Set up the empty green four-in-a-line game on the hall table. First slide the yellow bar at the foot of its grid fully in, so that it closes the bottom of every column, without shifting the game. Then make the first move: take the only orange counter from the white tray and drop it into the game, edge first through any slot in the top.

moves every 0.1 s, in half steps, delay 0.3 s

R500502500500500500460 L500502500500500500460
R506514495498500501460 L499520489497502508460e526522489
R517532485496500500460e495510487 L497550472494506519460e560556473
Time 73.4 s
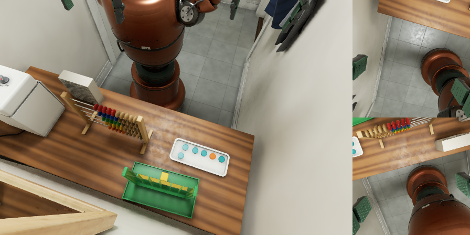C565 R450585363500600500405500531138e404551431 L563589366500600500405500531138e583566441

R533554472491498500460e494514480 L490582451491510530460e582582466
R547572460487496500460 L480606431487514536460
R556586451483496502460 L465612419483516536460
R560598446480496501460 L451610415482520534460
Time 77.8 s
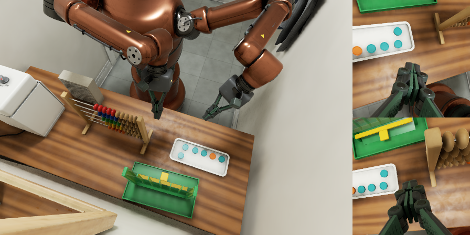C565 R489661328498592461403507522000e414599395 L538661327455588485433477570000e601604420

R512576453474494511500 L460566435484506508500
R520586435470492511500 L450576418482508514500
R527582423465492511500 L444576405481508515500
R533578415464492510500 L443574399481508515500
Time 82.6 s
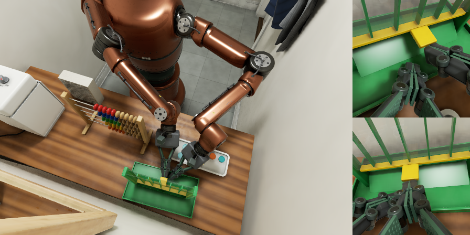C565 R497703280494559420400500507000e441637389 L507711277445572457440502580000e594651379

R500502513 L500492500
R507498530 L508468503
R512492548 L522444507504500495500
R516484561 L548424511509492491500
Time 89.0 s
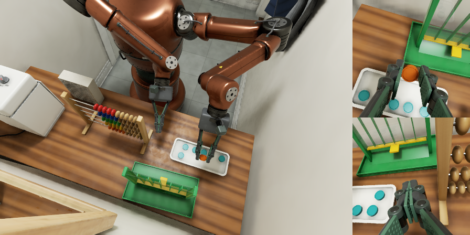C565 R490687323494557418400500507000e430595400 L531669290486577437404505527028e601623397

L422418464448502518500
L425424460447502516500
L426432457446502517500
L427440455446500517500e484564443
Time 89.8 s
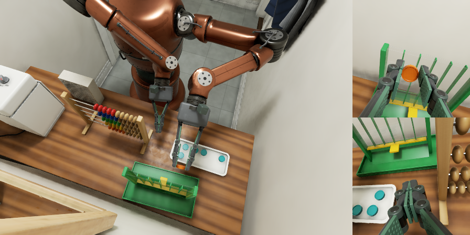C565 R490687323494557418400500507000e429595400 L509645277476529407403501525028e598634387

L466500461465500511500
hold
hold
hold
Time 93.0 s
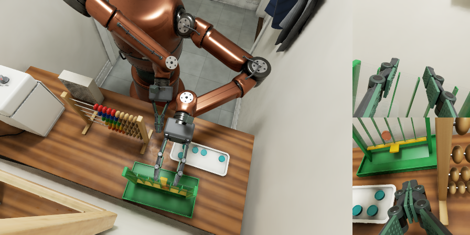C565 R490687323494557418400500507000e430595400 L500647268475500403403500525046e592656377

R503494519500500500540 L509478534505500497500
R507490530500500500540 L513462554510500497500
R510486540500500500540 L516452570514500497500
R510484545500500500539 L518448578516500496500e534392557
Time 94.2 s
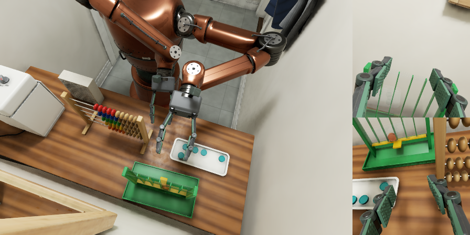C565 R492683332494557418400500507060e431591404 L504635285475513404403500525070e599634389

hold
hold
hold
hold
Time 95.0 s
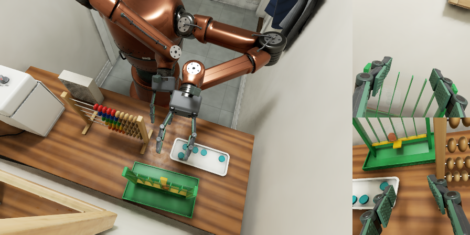C565 R492683333494557418400500507060e431591404 L504635285475512404403500525070e599634389

hold
hold
hold
hold
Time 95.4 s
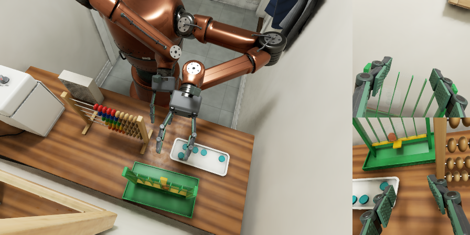C565 R492683333494557418400500507060e431591403 L504635285475512404403500525070e599634389

hold
hold
hold
hold
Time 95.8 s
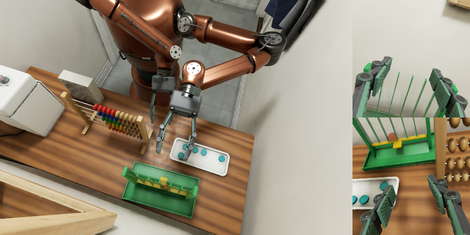C565 R492683332494557418400500507060e431591403 L504635285475512404403500525070e599634389

hold
hold
hold
hold
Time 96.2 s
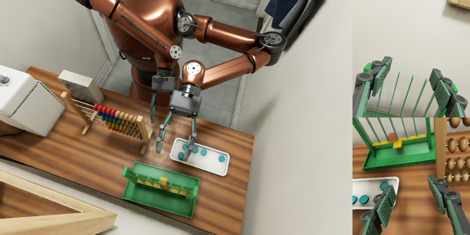C565 R492683332494557418400500507060e431591403 L504635285475512404403500525070e599634389

done
